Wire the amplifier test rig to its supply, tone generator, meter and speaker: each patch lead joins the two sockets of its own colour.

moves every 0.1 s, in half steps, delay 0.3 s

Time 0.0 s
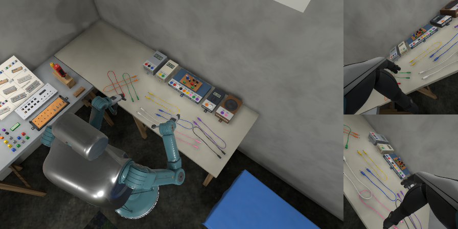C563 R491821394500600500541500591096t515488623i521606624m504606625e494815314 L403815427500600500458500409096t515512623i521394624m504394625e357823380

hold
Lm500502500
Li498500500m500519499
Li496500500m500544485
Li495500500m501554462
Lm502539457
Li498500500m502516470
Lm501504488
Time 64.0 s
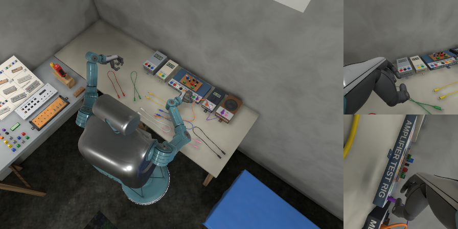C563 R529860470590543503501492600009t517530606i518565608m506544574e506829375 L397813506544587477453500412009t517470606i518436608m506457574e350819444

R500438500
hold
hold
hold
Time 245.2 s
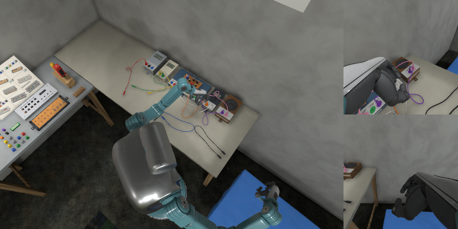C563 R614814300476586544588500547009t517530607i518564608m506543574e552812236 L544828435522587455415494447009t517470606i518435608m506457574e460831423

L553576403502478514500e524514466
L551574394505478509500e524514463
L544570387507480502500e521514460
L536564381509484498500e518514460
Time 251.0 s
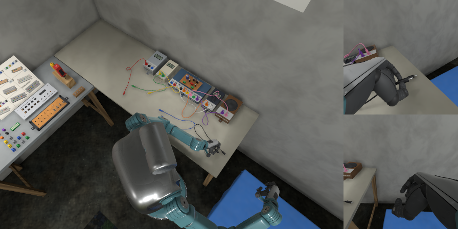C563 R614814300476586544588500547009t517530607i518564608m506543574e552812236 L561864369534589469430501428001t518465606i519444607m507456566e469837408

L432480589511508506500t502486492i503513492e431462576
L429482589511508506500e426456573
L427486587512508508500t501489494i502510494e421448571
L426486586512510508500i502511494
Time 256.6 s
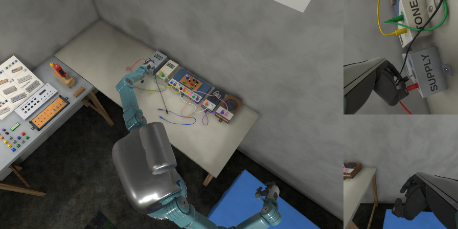C563 R614814300476586544588500547009t517530607i518564608m506543574e552812236 L438853550471545585408511462000t519465606i519444608m507455562e416786448

L500504500
L500508500
L500512500
L500514500
L500510500
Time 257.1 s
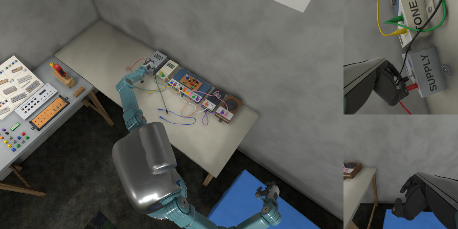C563 R614814300476586544588500547009t517530607i518564608m506543574e552812236 L438854550471545584408511462000t519465606i519444608m507455562e417787448

L500506500
L500504500500500500500t500493497i502508495m500500501
Lt500491496i502509494
L502504499t501488494i503513492
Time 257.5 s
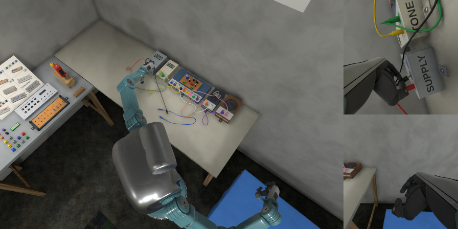C563 R614814300476586544588500547009t517530607i518564608m506543574e552812236 L438855550471544585408512462000t519465606i519444608m507455562e418788448

L505506496t502480488i504519486
L506506495t503474482i506523480
L509506495i506524480
L510508494t504474482i506525479
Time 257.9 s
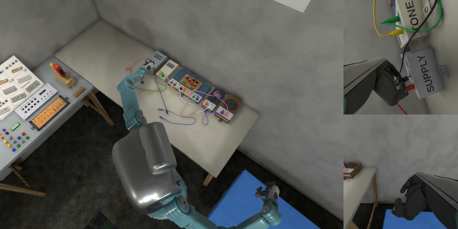C563 R614814300476586544588500547009t517530607i518564608m506543574e552812236 L438855550471544585408512462000t518464606i519444608m507455563e418789448

L508514493
L506520495t504474481
L503524495
L503530492
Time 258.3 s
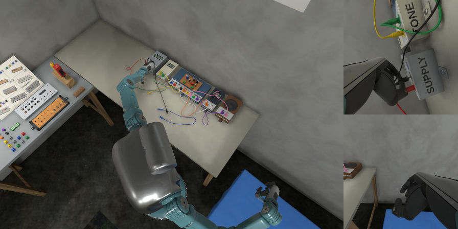C563 R614814300476586544588500547009t517530607i518564608m506543574e552812236 L439855550470544585408512462000t518464606i519444608m507455563e417788448

L502534493
L502532496
L502530493
hold
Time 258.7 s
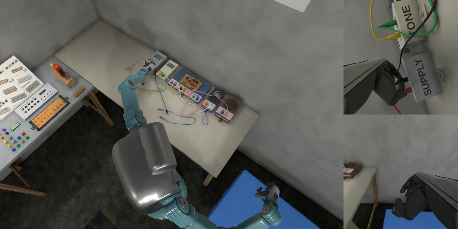C563 R614814299476586544588500547009t517530607i518564608m506543574e552812236 L439858549471543585408512462000t516463606i518444608m507455563e419790448

hold
hold
L502518496
L502508496
L500500494
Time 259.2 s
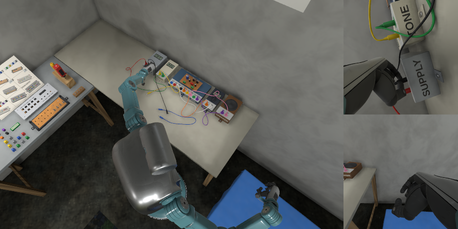C563 R614814299476586545588500547009t517530607i518564608m506543574e552812236 L439858549470543585409513462000t514463606i518443608m507455563e419792447

L500494494
L500496494
L500500494
Lt506474479
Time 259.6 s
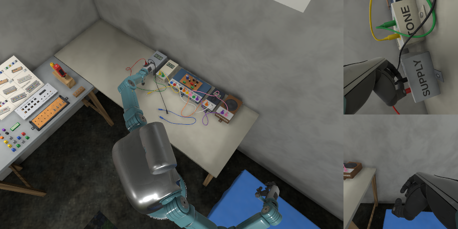C563 R614814300476586544588500547009t517530607i518564608m506543574e552812236 L439858549470544585408512462000t515463606i519443609m507455563e418790448

hold
hold
Lt503486491i503515491
Lt500501500i500501500
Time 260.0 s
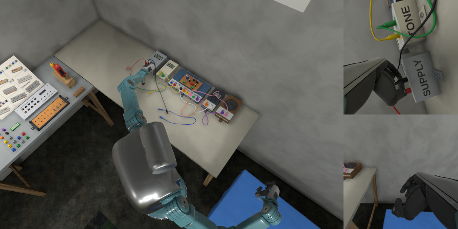C563 R614814300476586544588500547009t517530607i518564608m506543574e552812236 L439858549470544585408512462000t515463606i519443609m507455563e418790448

Li500499500
L499502498t500502500i500499500
Lt500502500i500499499
Lt500503500i500498499
Lt501506501i499493499m500501504
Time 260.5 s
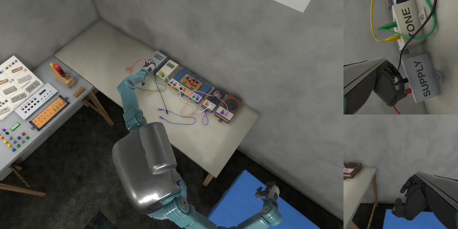C563 R614814300476586544588500547009t517530607i518564608m506543574e552812236 L439858548471544585408512462002t515464606i518441609m507455563e418790447

Lt502504500i499493499m500502507
Li500497499m500502508
Lm500500506
L502496499m500500504
L502490496i500501500
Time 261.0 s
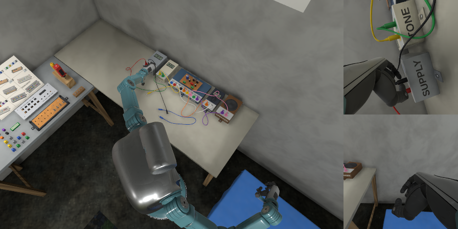C563 R614814300476586544588500547009t517530607i518564608m506543574e552812236 L439858548471544585408512462009t516470607i517435608m507456567e418790448

L505484488t501500500
L510484475m500500501
L514486464
L514490458
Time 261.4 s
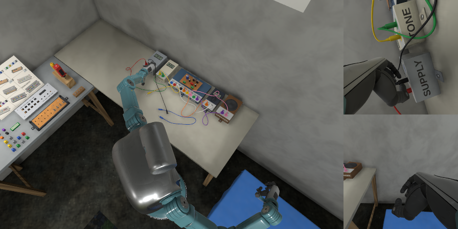C563 R614814300476586544588500547009t517530607i518564608m506543574e552812236 L439857548471544585408512462009t517470606i518435608m507457573e417789448

L509494465
L505498482
hold
hold
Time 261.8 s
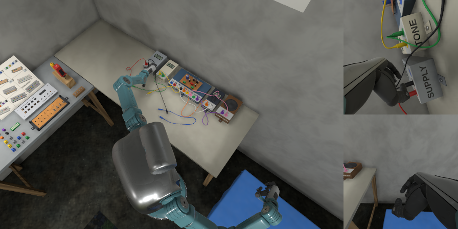C563 R614814300476586544588500547009t517530607i518564608m506543574e552812236 L442854541471544585408512462009t518470606i518436608m507457574e413782447

hold
L500468500
L500434500
L498406501
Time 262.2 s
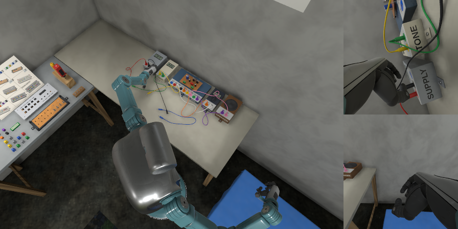C563 R614814300476586544588500547009t517530607i518564608m506543574e552812236 L442854539471544585408512462009t518470606i518436608m507457574e412780447

L500396500
L500388500
L500388500e468438472
L500394500
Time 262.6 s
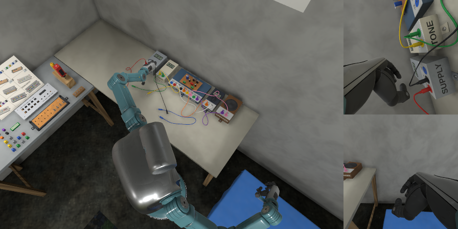C563 R614814300476586544588500547009t517530607i518564608m506543574e552812236 L442837539470544585408512462009t518470606i518436608m507457574e406768444

L500406500
L502442499
L500478500
hold
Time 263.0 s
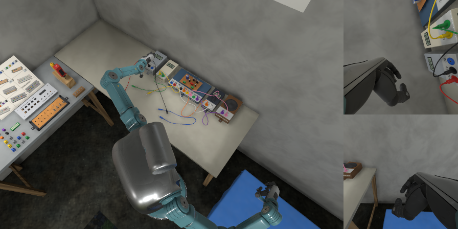C563 R614814300476586544588500547009t517530607i518564608m506543574e552812236 L442815539471545585408512462009t518470606i518436608m507457574e401756439

hold
hold
hold
hold
